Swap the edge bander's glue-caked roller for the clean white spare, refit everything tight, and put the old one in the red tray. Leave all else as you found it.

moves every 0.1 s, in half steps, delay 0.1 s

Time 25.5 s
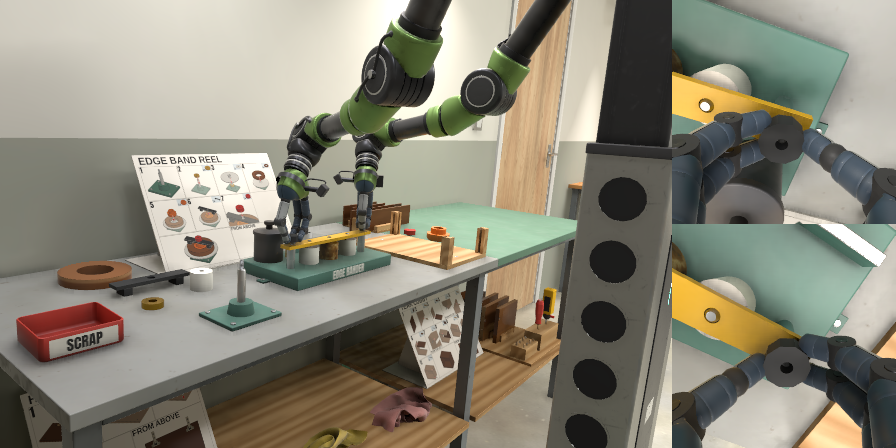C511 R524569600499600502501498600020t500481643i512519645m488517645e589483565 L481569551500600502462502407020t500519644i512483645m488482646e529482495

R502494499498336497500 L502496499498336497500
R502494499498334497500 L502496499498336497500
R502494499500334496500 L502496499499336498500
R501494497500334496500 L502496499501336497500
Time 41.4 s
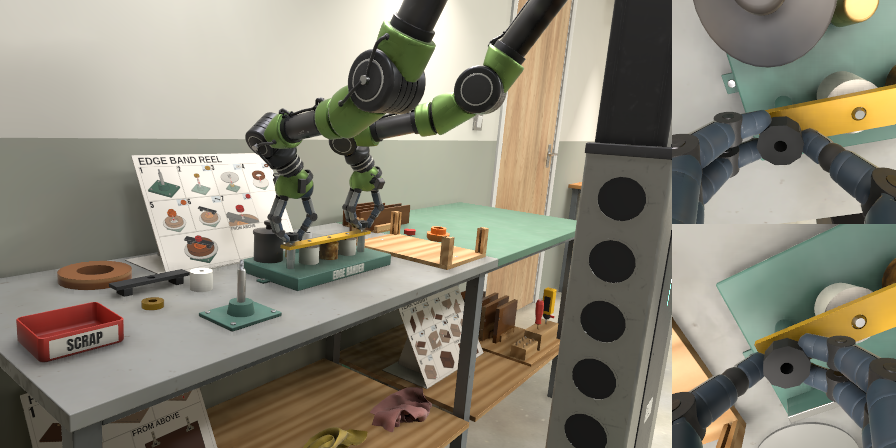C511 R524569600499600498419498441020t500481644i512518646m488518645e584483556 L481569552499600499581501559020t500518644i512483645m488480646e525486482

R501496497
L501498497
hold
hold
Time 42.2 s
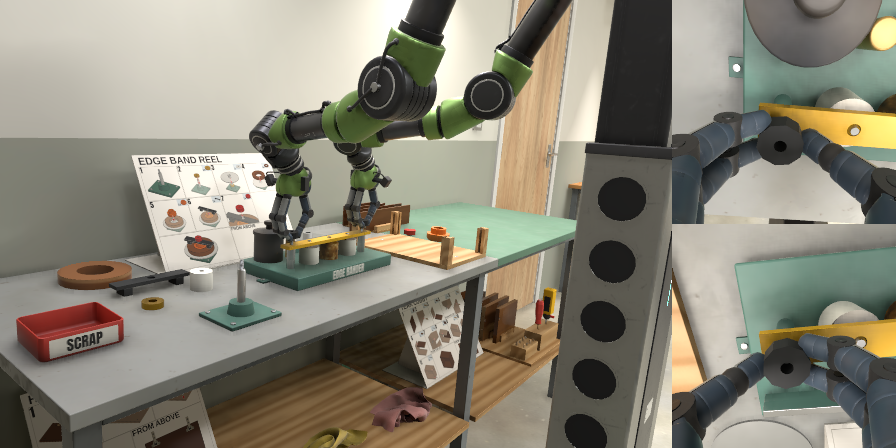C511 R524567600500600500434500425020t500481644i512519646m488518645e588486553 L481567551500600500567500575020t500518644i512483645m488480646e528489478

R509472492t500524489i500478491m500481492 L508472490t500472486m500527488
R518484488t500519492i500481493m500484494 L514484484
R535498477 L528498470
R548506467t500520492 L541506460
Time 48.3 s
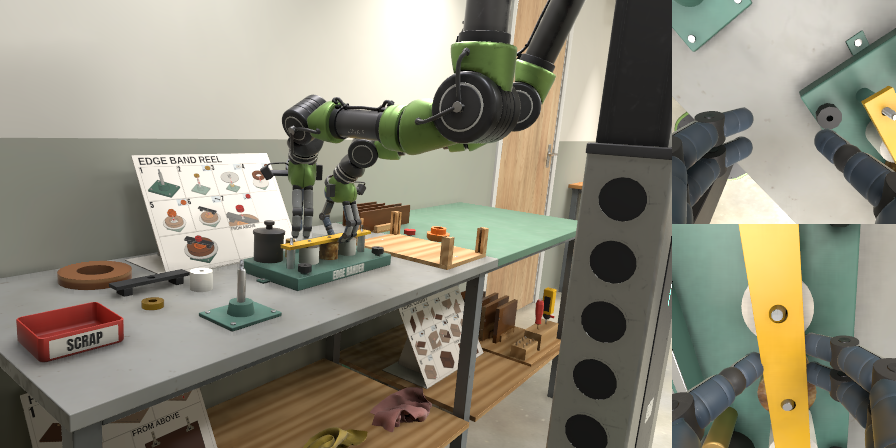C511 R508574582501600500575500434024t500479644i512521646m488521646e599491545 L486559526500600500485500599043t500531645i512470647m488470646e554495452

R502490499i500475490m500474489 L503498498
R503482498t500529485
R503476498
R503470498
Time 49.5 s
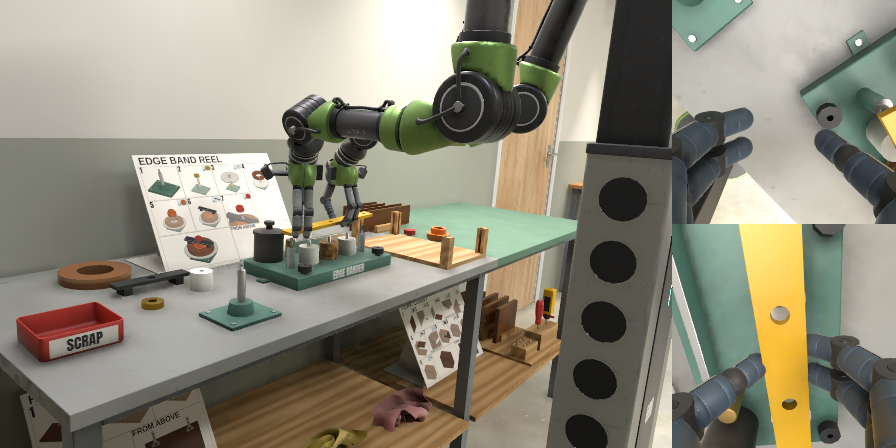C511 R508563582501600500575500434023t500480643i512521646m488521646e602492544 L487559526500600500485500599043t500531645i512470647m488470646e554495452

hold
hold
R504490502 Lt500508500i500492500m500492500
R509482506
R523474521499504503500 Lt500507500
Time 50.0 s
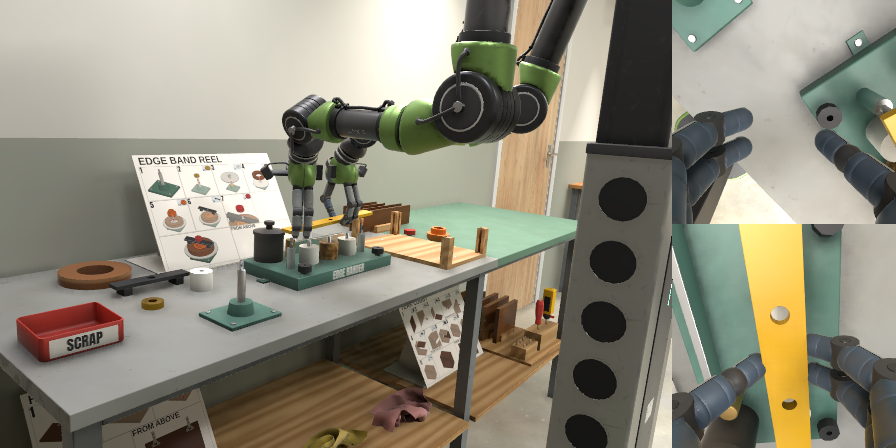C511 R508563582501600500575500434023t500480643i512521646m488521646e602492544 L486559526500600500485500599047t500532646i512469647m488469646e554495452

R538470537499508503500 L503498501
R560472556500514500500 L506500513
R574476574500518500500 L511500528
R585480583500520500500 L520502556500498500500
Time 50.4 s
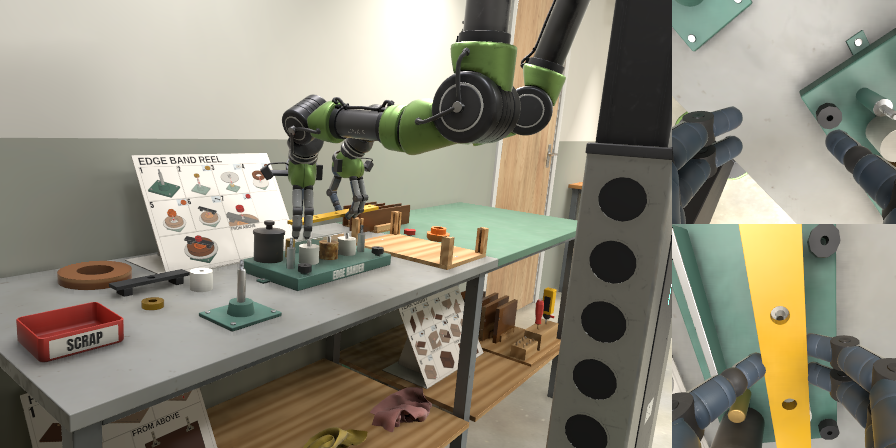C511 R512559587500600500573500431023t500480643i512521646m488521646e606493544 L487559526500600500485500599059t500539645i512463646m488463646e554495452

R590482587500520500500t500528486m500473488 L527502582
R591482589500520500500 L534502604500496500500
R591482589500520500500 L539504615500496500500
R590482587500520500500 L539504620500494500500
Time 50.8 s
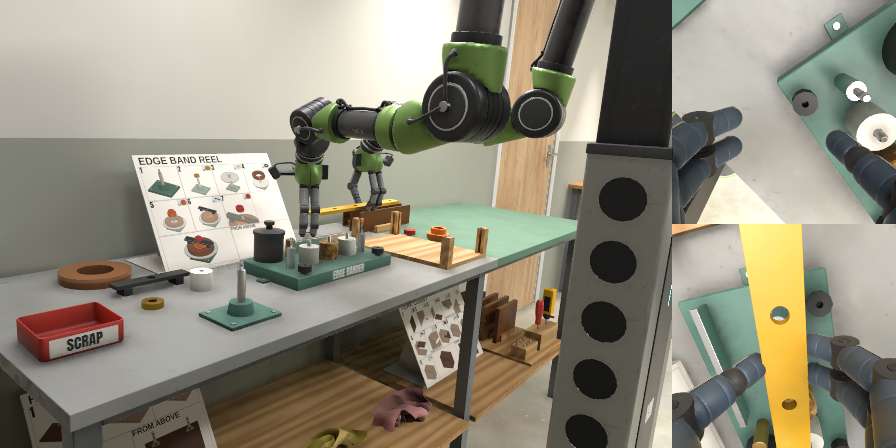C511 R526556600500600500565500424023t500480644i512521646m488521646e612494544 L490559537500600500484500599059t500539645i512462646m488463646e550495456

R590484587500520500500 L540504622
R590482587502520499500 L540504622503496501500
R590482587500520500500 L542504620503496501500
R588482584500520500500 L538510611
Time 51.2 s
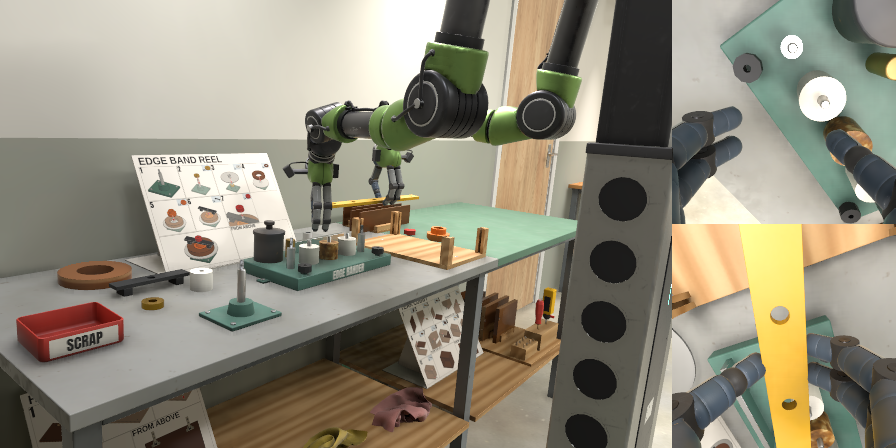C511 R540554614500600499556500417023t500480644i512521646m488521646e616494544 L496561556500600499481501598059t500539645i512462646m488463646e545494466

R583484580500518500500 L534520597500496500500
R568486565502514499500 L524536570
R549488547502512499500 L517552544
R529492526 L509562521
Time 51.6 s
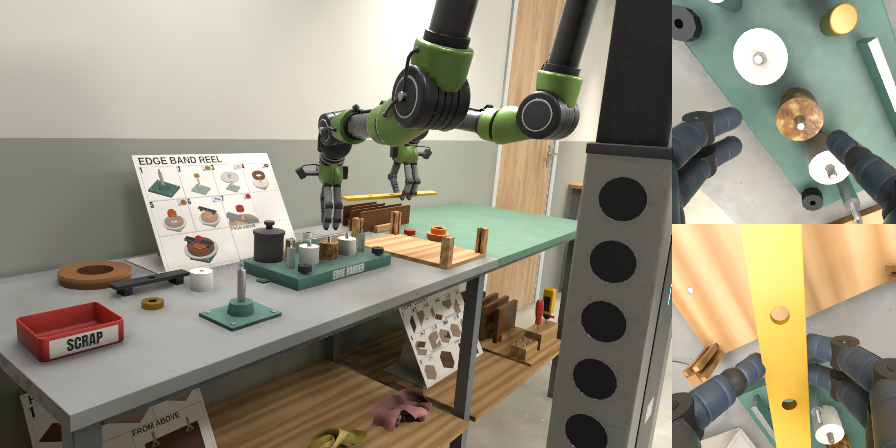C511 R553551627500600499547500412023t500480644i512521646m488521646e617494546 L501564573500600499479501598059t500539645i512462646m488463646e541491478

L504564507503498501500
L501558502
L501548497
L501534497
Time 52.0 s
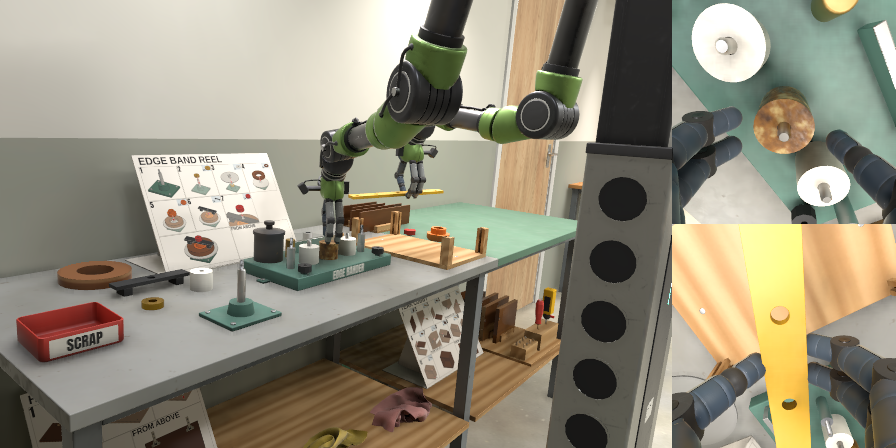C511 R556551631500600500545500410023t500480644i512521646m488521646e617494547 L502574576500600499478501598059t500539645i512462646m488462646e539489484

L501522497
hold
hold
R501496497
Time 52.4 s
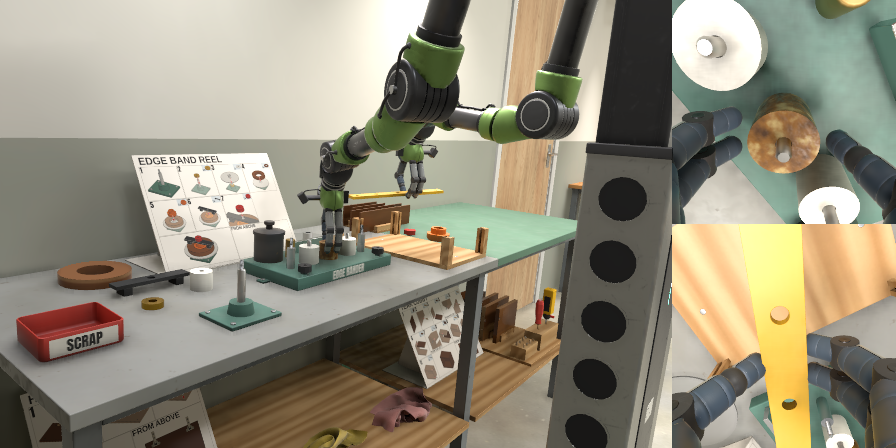C511 R556551631500600500545500410023t500480644i512521646m488521646e617494547 L502578576500600500478500598059t500539645i512462646m488462646e538489485

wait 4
R498496497
L500498496
hold
hold
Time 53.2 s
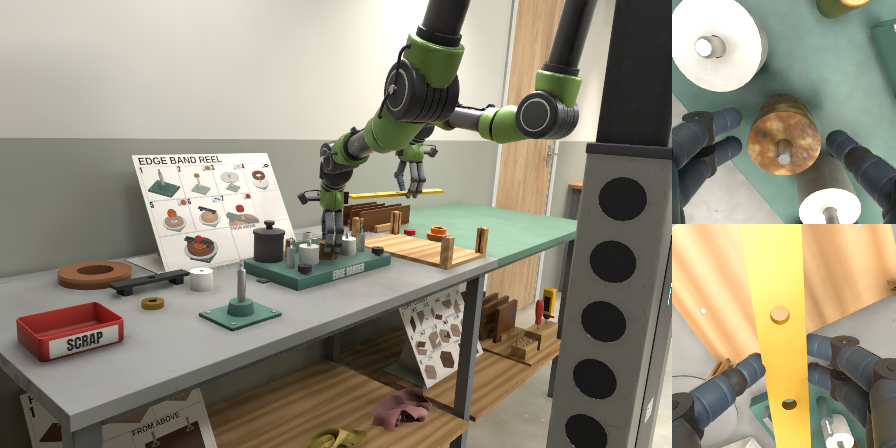C511 R556551631500600500545500410023t500480644i512521646m488521646e617494547 L502579576500600500478500598059t500539645i512462646m488463646e538489485

Rt500528487i500474489
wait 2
Lt500492500i500508500m500508500
Lt500488500i500512500m500512500
Lt500488500i500512500m500512500
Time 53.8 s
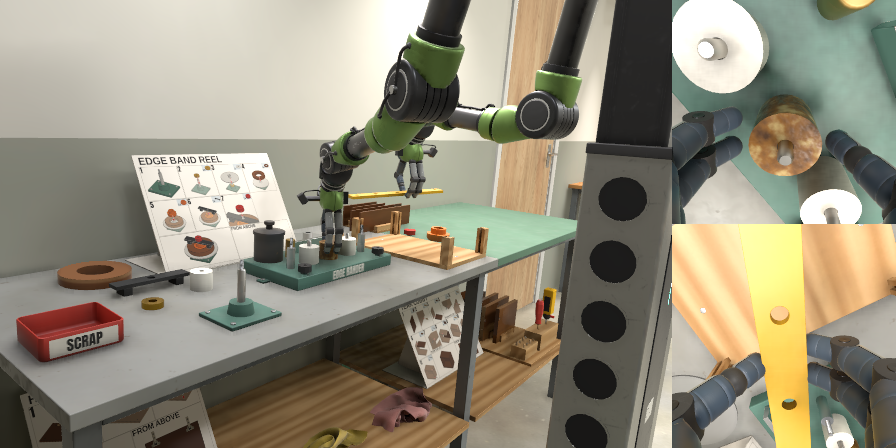C511 R556551631500600500545500410023t500480644i512521646m488521646e617494547 L502579575500600500478500598057t500538646i512464647m488464646e538489485

Lt500496499i500503499m500503499
Lt500488496i500507498m500508498
Lt500475490i500517494m500517494
L501498497t500468486i500524492m500524492
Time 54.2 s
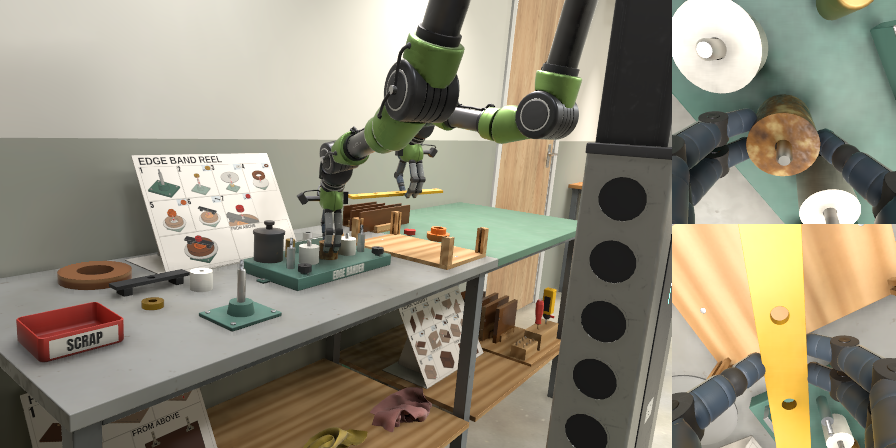C511 R556551631500600500545500410023t500480644i512521646m488521646e617494547 L502579575500600500478500598038t500529645i512473646m488473646e538489485

Li500522492
L502496496t500468486i500525492m500526491
L502492496
L502484496
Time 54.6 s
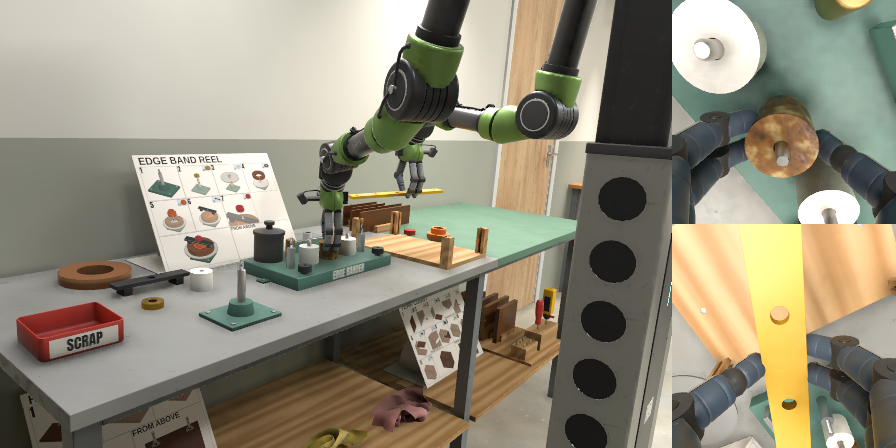C511 R556551631500600500545500410023t500480644i512521646m488521646e617494547 L502579576500600500478500598036t500527644i512474646m488473646e538489485

L501474494
L501460494
L501446494
Rt500527488m500472487 L502432496
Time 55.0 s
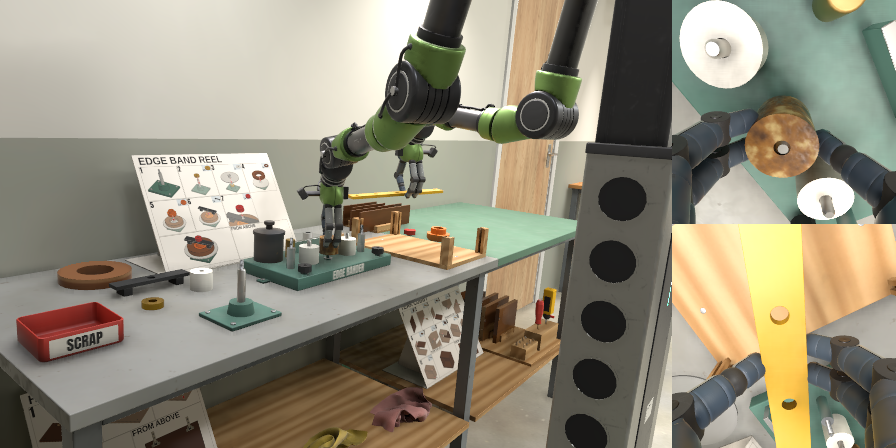C511 R556551631500600500545500410023t500480644i512521646m488521646e617494547 L502575576500600500478500598036t500527644i512475646m488473646e539489484

L502420496
L496414491
L488416477
L471430452
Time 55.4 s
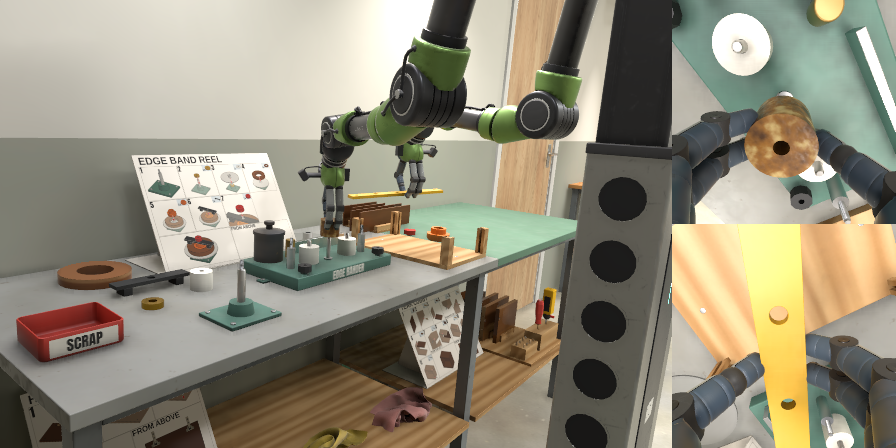C511 R556551631500600500545500410023t500480644i512520646m488520646e617494547 L502563575500600500478500598036t500527644i512474646m488473646e541491480

L455450422
L440470396
L430484381
L426490374
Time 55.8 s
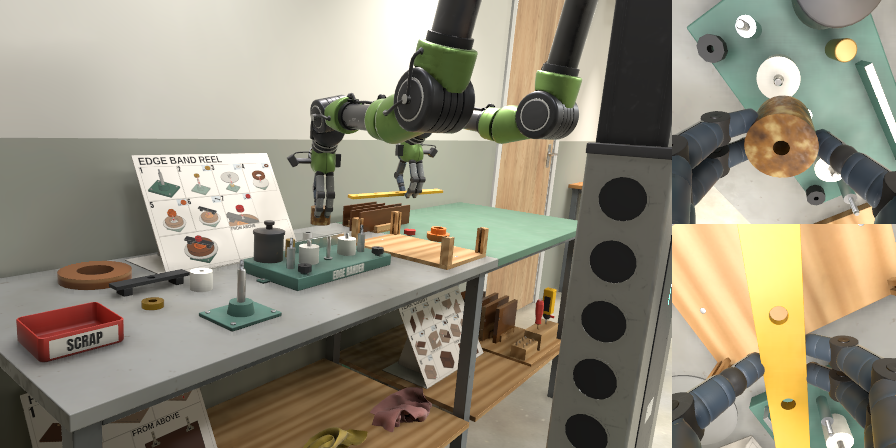C511 R556551631500600500545500410023t500480644i512520646m488520646e617494547 L495555563500600500478500598036t500527644i512474646m488473646e542493473

L424494371
L423496369
L423496369
L423496369
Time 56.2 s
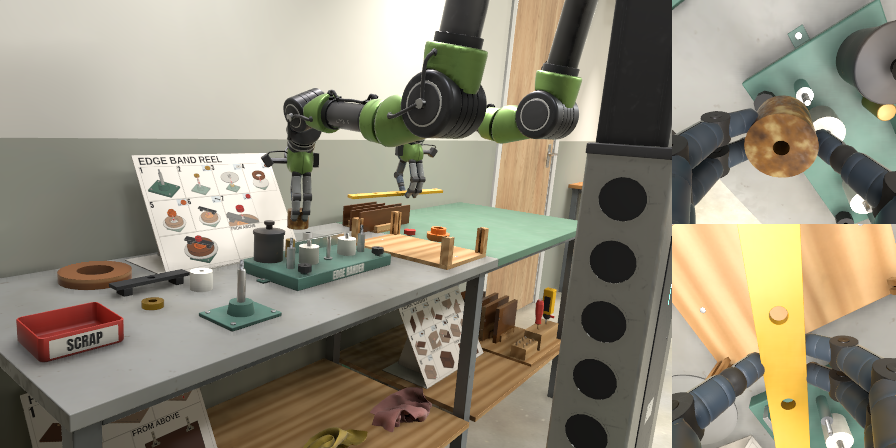C511 R556550631500600500545500410023t500480644i512520646m488520646e617494547 L482554543500600500478500598036t500527644i512474646m488473646e544494463

L424496371
L424496371
L423496369
L423494369498498501500
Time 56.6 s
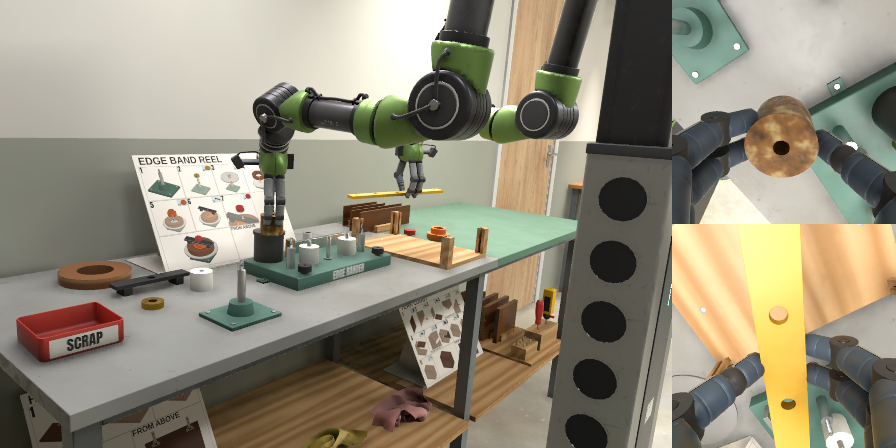C511 R556550631500600500545500410023t500480644i512520646m488520646e617494547 L470554523500600501478499598036t500527644i512474646m488473646e546495458

L423494369
L423494369
L424496371
L423496369
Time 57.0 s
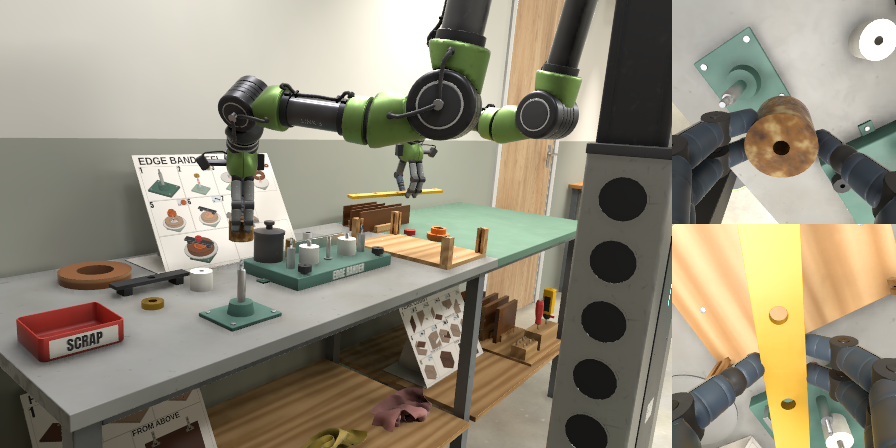C511 R556550631500600500545500410023t500480644i512520646m488520646e617494547 L457553503500600500478500597036t500527644i512474646m488473646e544495457

L423496369
L423494369
L423494369
L425494372
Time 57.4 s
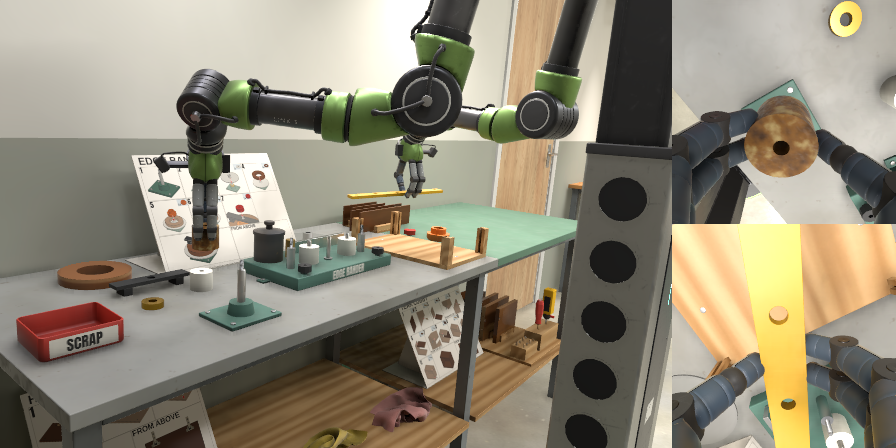C511 R556550631500600500545500410023t500480644i512520646m488520646e617494547 L445553483500600500477500597036t500527644i512474646m488473646e536494455

L427494376
L437496391t500469487i500525490m500527490
L452496414
L470496443
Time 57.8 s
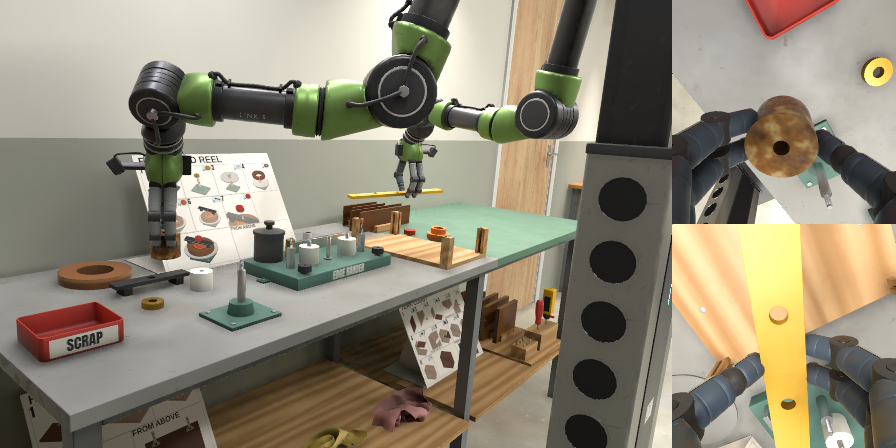C511 R556550631500600500545500410023t500480644i512520646m488520646e617494547 L433553464500600500477500597036t500527644i512474646m488473646e525491452

L485496469
hold
L500496496
hold
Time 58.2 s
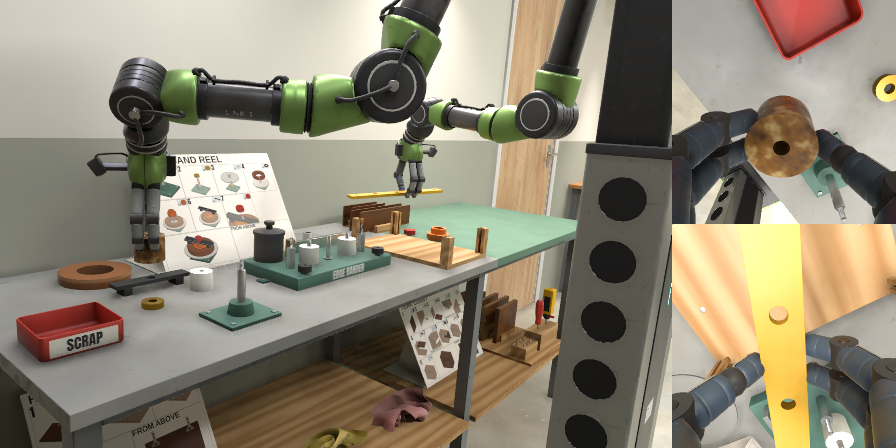C511 R556550631500600500545500410023t500480644i512520646m488520646e617494547 L430552458500600500478500597036t500527644i512474646m488473646e520490450

L502498499500498500500
hold
hold
hold
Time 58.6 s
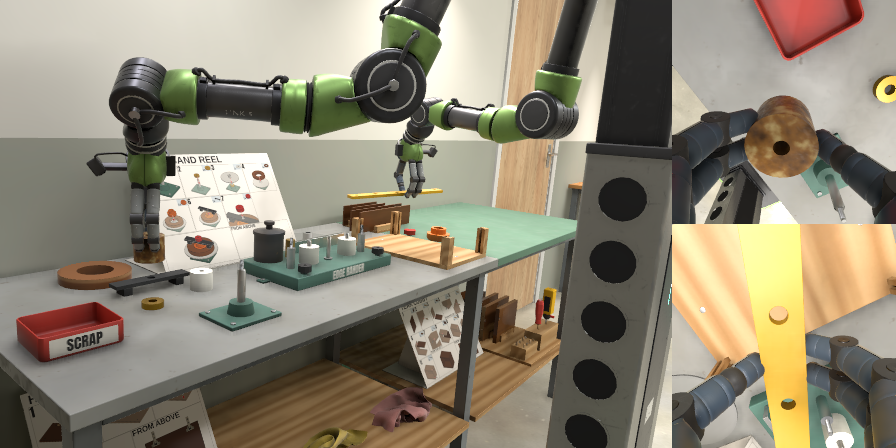C511 R556550631500600500545500410023t500480644i512520646m488520646e617494547 L430553458500600500477500597036t500527644i512474646m488473646e520490450

hold
hold
L506496501
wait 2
L503498501
hold
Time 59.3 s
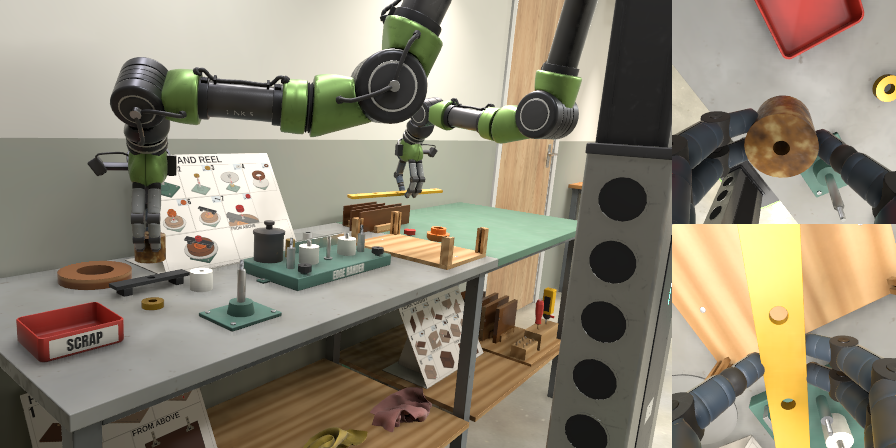C511 R556550631500600500545500410023t500480644i512520646m488520646e617494547 L430552459500600500477500597036t500527644i512474646m488473646e520490450

hold
B503504500
B510513500
B520525500
B529534499
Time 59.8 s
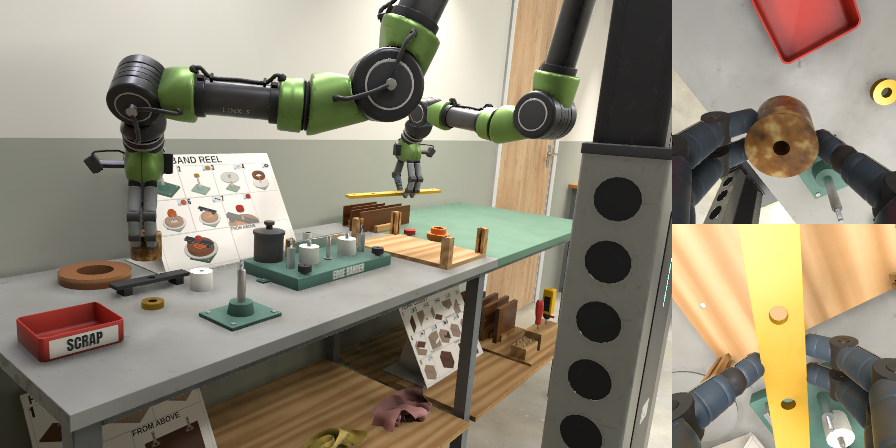C511 R553550630500600500545500410023t500480644i512520646m488520646e614494546 L428551458499600500477500597036t500527644i512474646m488473646e518490449

B533539499
B532539500
B527532500
B517520500
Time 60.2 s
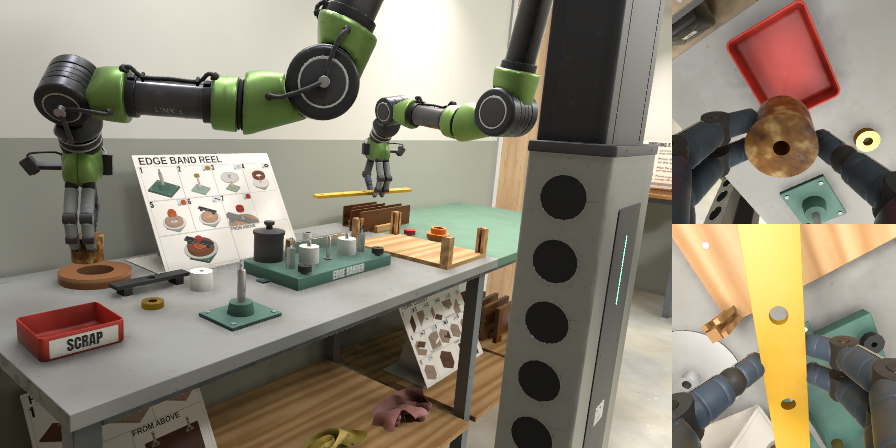C511 R530551627501600500545500410023t500480644i512520646m488520646e595494543 L404553455501600500477500597036t500527644i512474646m488473646e498489446

hold
hold
hold
hold
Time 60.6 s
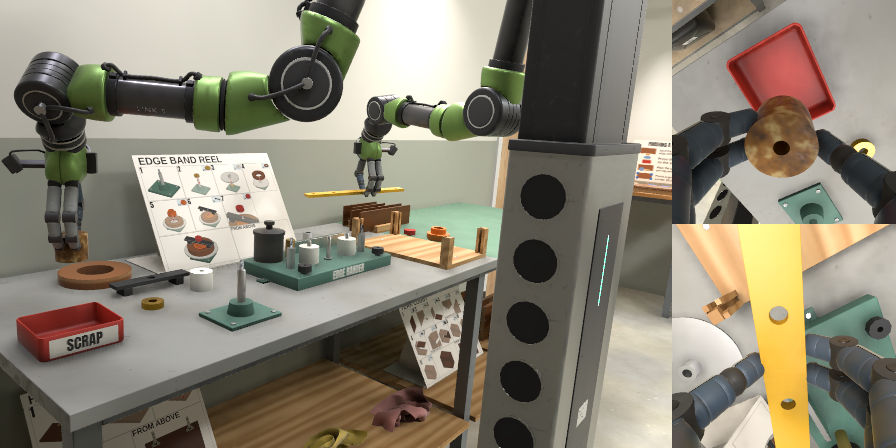C511 R528550626500600500544500410023t500479644i512520646m488520646e589494542 L402552454500600500477500597036t500527644i512474646m488473646e493490446

Lt500470488i500526490
hold
R493498497
hold
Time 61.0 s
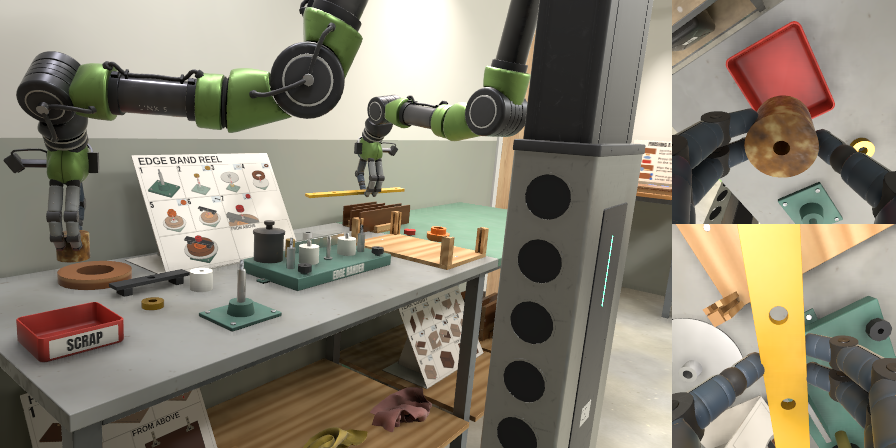C511 R527551626500600500545500410023t500479644i512520646m488520646e588494543 L401553455500600500477500597036t500527644i512475646m488473646e491490446

hold
hold
hold
hold
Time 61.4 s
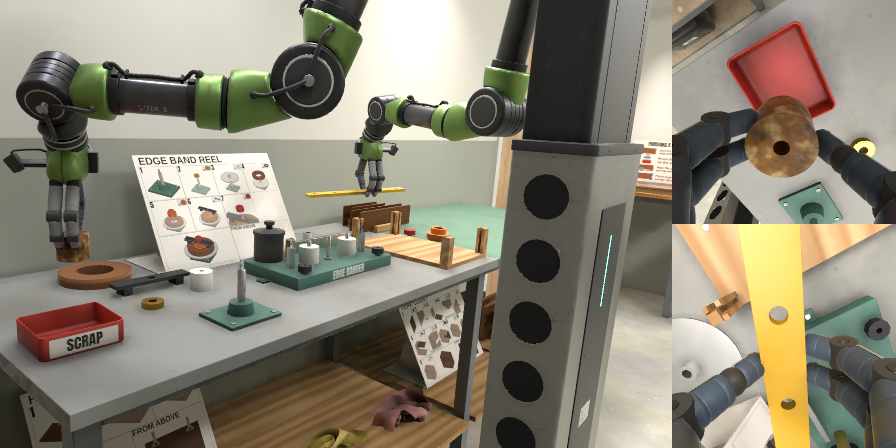C511 R528550626500600500544500410023t500479644i512520646m488520646e588494542 L402552454500600500477500597036t500527644i512475646m488473646e492490445

hold
L499510498
L502520499
L502538499
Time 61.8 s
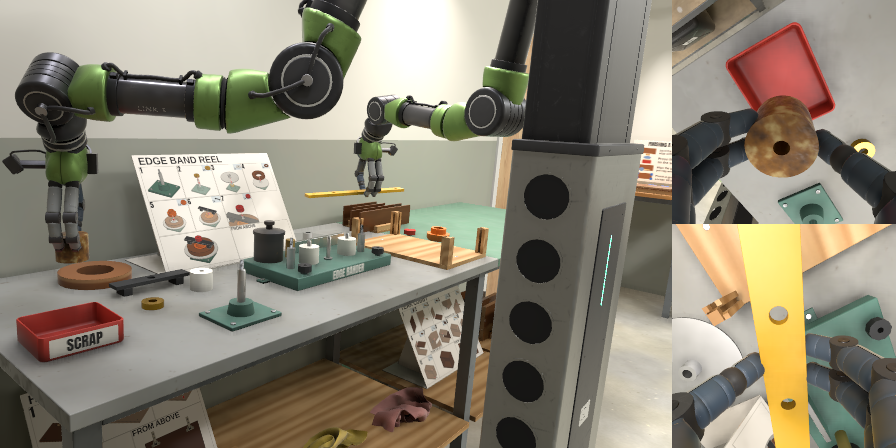C511 R527551626500600500544500410023t500479644i512520646m488520646e588494542 L401553454500600500477500597036t500527644i512475646m488473646e491490446

L500556500
L498570501
L496574500
L496562500
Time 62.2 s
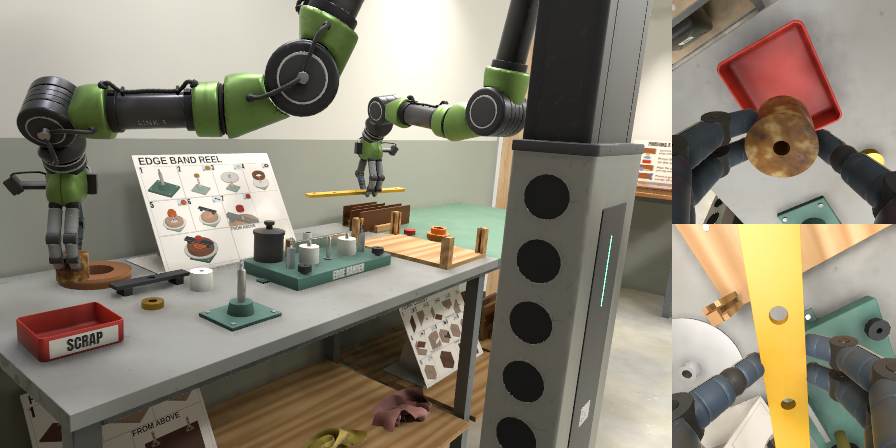C511 R527550626500600500544500410023t500479644i512520646m488520646e588494542 L401562454500600500477500597036t500527644i512475646m488473646e490489445

L497546499
L502526499
hold
hold
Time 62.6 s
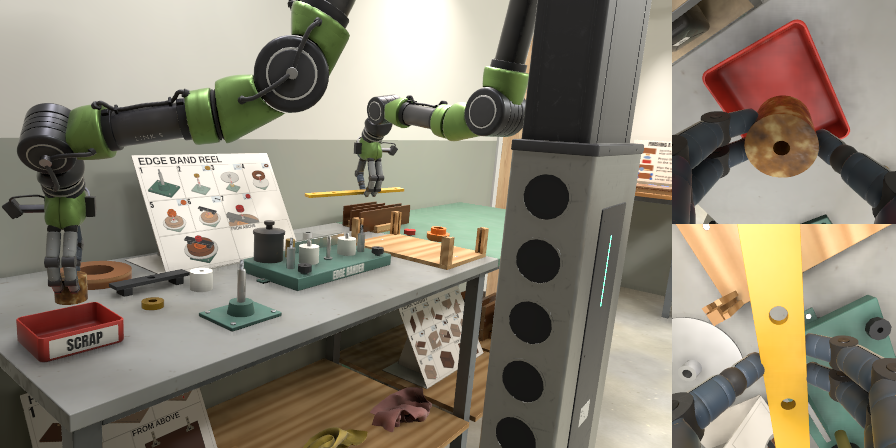C511 R527550626500600500544500410023t500479644i512520646m488520646e588494542 L400570455500600500477500597036t500527644i512475646m488473646e486488445

Rm500472486
hold
hold
L501506497
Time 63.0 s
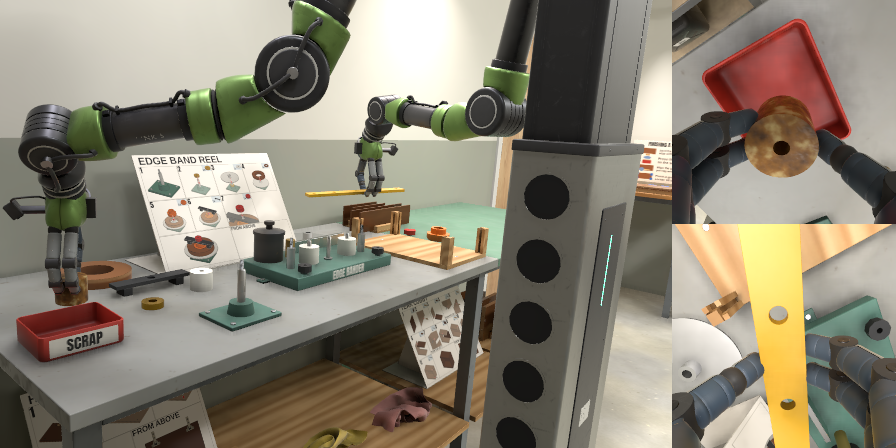C511 R527550626500600500544500410023t500479644i512520646m488520646e588494542 L400570454500600500477500597036t500527644i512475646m488473646e486488445

L498516497
L496534493
L496548493
L498560494
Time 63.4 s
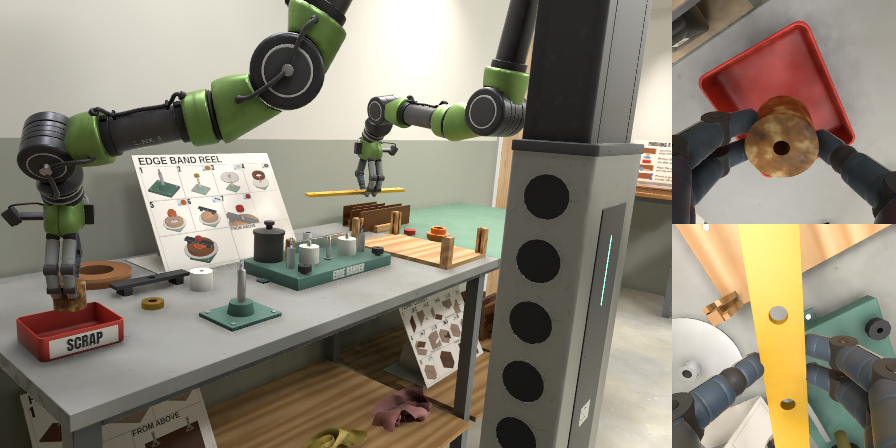C511 R527550626500600500544500410023t500479644i512520646m488520646e588494542 L400574454500600500477500597036t500527644i512475646m488473646e485487445

L500562496
L501556497
L502544499
L502528499
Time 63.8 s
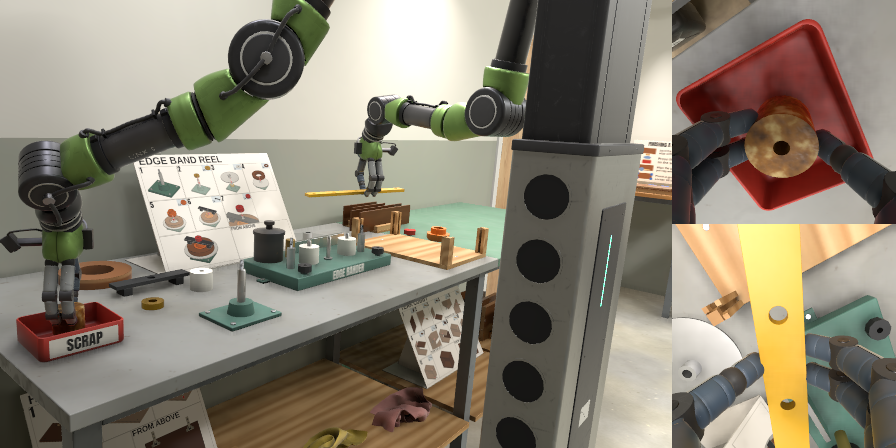C511 R527550626500600500544500410023t500479644i512520646m488520646e588494542 L399583453500600500477500597036t500527644i512475646m488473646e478483444

L504516500
L504506500
hold
hold
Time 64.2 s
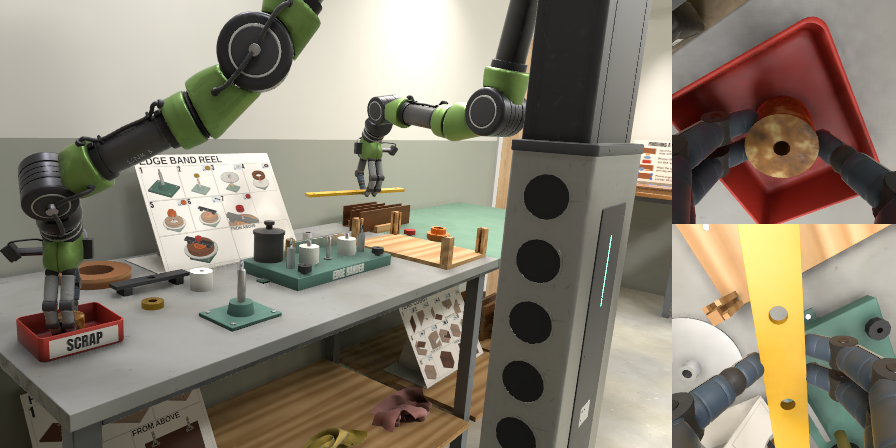C511 R527550626500600500544500410023t500479644i512520646m488520646e588494542 L399586453500600500477500597036t500527644i512475646m488473646e474481443

Lt500470489m500528489
R502498499
hold
Lt500476492i500519493m500521493
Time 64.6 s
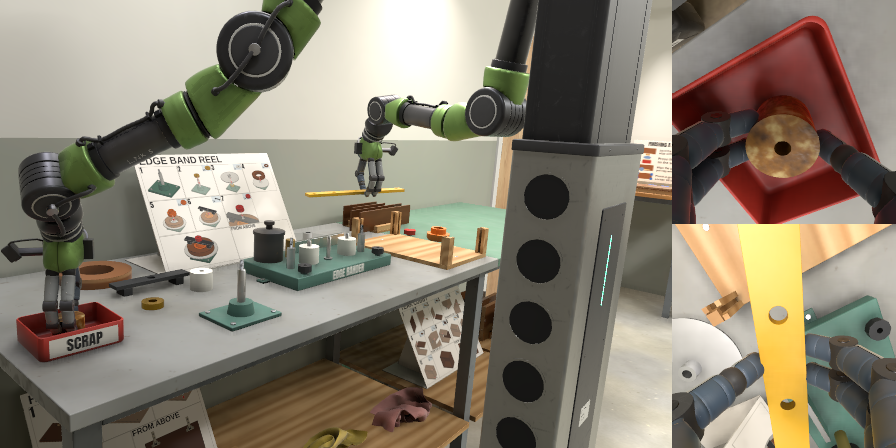C511 R527550626500600500544500410023t500479644i512520646m488520646e588494542 L399586453500600500477500597036t500528644i512475645m488474645e474481443

Lt500492498i500507498m500507498
Lt500501500i500499500m500499500
L502496499t500502500i500498500m500498500
Lt500502500i500497500m500497500
L503492501t500503500i500497500m500497500
L503484501i500497500m500497500
L503464501i500497500
L502442499i500497501m500498501
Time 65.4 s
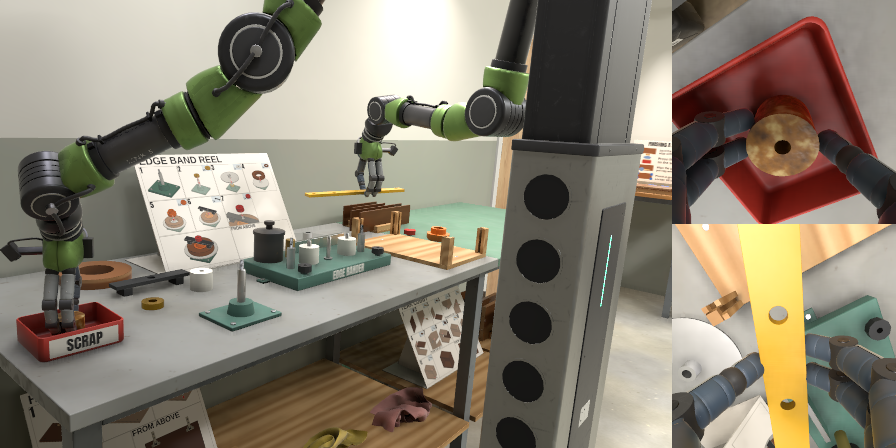C511 R527550626500600500544500410023t500479644i512520646m488520646e588494542 L399586453500600500477500597045t500532645i512470646m488469646e475482444

L504416500t500501501i500497501
L504394500t500502501
L507386507m500499500
L512388518
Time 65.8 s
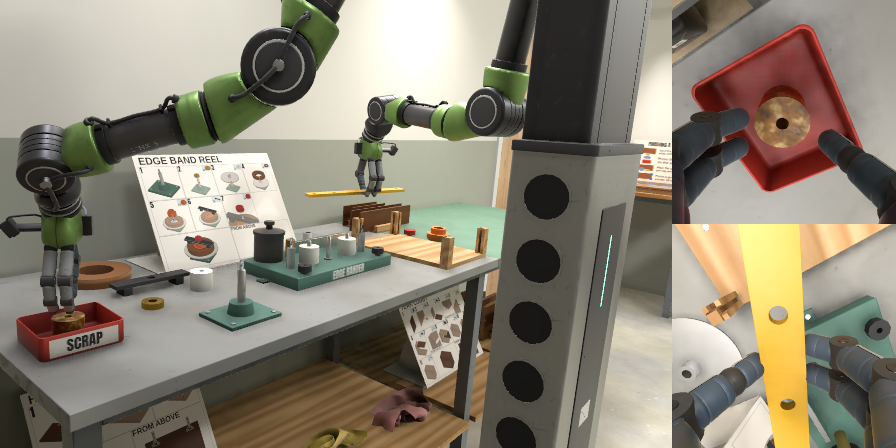C511 R527550626500600500544500410023t500479644i512520646m488520646e589494542 L399575453500600500477500597049t500534645i512467647m488467646e483486444

L525410546500502500500
L538436573
L552464602500504500500
L560482623500504500500
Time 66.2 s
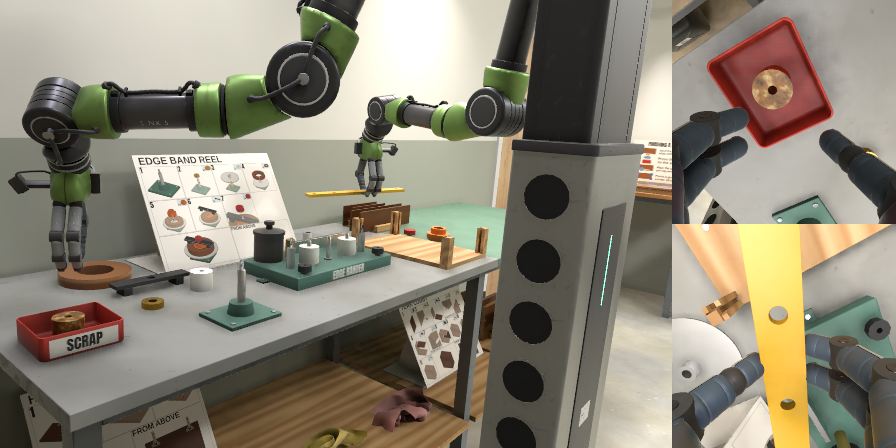C511 R527550626500600500544500410023t500479644i512520646m488520646e588494542 L402560459499600500477500597050t500534645i512467647m488467646e491490447

L564492632502504499500
L566496636502504499500
L567498637502506499500
L569500636
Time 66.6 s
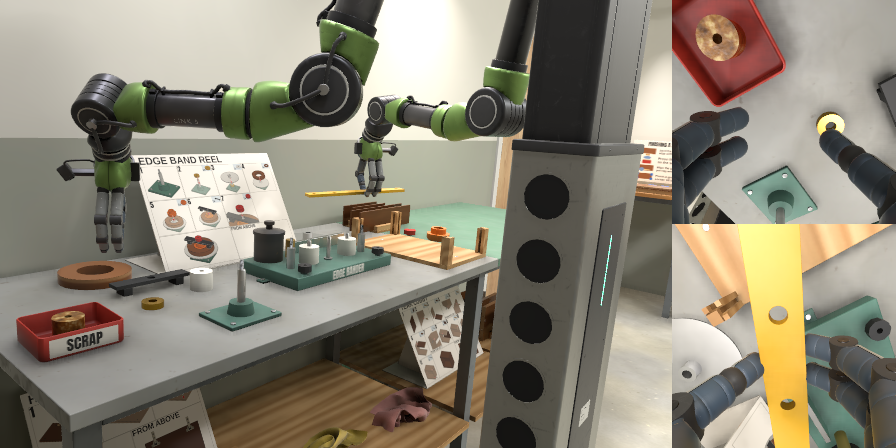C511 R527551626500600500544500410023t500479644i512520646m488520646e588494542 L411558479500600499479500598050t500534645i512467647m488467646e500492451

L567500637500506500500
L566500636
L567498637503504501500
L568500635503504501500
